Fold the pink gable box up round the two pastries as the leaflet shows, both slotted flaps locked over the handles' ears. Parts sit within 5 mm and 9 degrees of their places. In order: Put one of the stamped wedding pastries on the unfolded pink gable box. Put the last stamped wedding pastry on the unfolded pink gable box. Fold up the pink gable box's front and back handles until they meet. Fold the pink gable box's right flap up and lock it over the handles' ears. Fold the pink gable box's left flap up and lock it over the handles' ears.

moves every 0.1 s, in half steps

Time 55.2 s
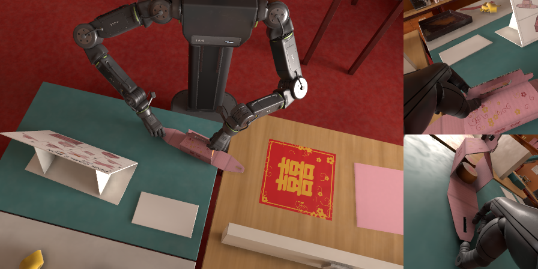C565 R466837403509599492567488427022t514515591i513564592m505536563r492534556l482533550e399758467 L520812380463590521537494593000t516466603i514454606m505462552r491464547l482465542e605788437

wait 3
R500500500
hold
Li503515494
hold
Rt499499500
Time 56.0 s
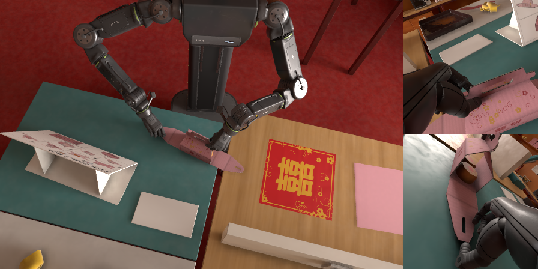C565 R466837403509599492567488427023t513515590i513564592m505536563r492534556l482533550e399758467 L521812380463590521537494593000t517465603i521455606m505462552r491464547l482465542e605788437

hold
Lt499485493i494515493
hold
R502500502 Lt501483492
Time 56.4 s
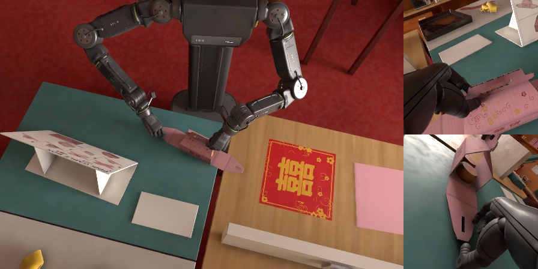C565 R466837403509599492567488427023t513514590i513564592m505536563r492534556l482533550e399758467 L520812380463590521537494593000t514465603i513454606m505462552r491464547l482465542e605788437

R505500503498502498500 Lt505484493i503514494
R508500503t501500500
R512500500498502498500
R512498498
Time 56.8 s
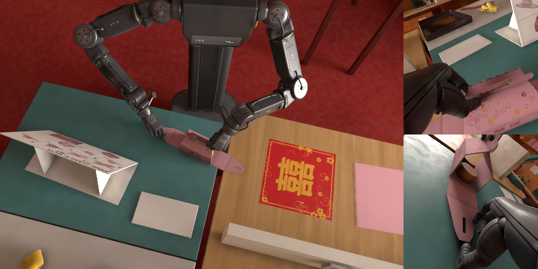C565 R466837403509599491566487426023t513514590i513564592m505536563r492534556l482533550e399758467 L520812380463590521537494593000t516465603i515454606m505462552r491464547l482465542e605788437

R508494499t501500501
R506474499498500498500 L500504502502500498500
R508444499 L500506502504500497500
R516418496495500497500 L500506500506500497500
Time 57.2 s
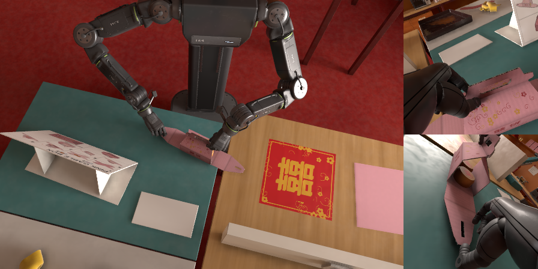C565 R467833403510599490566486426023t513514591i513564592m505536563r492534556l482533550e399757468 L520812380463591521537493593000t516465603i515454606m505462552r491464547l482465542e605788436

R525406490493500493500 L500506500508500497500
R534406485486500488500
R544408482479500481500t501501499
R554416478475500477500
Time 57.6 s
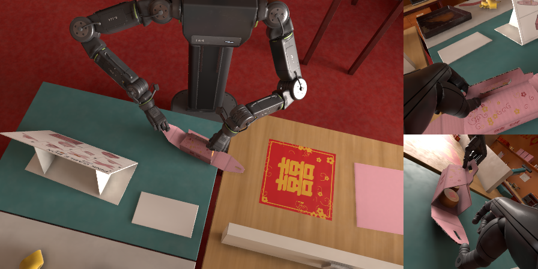C565 R472819401514598485565479427023t514514591i513564592m505536563r492534556l482533550e397752469 L520812380464590524537490592000t516465603i515454606m505462552r491464547l482465542e604787435

R561426475470500474500
R569438472472500474500
R572452470475500477500t499500500
R572464468481500482500
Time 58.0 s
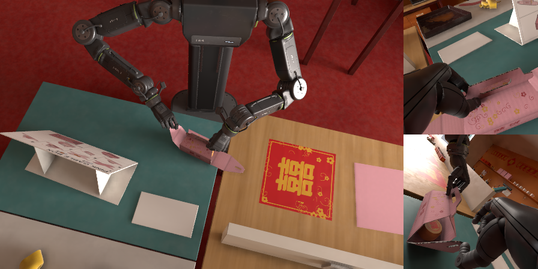C565 R484805395530590468560456433023t514515590i513564592m505536563r492534556l482533550e399758468 L520812380464590524537490592000t516465603i515454606m505462552r491464547l482465542e604787435

R570478468486500488500
R557486476
R535494487495500497500
hold
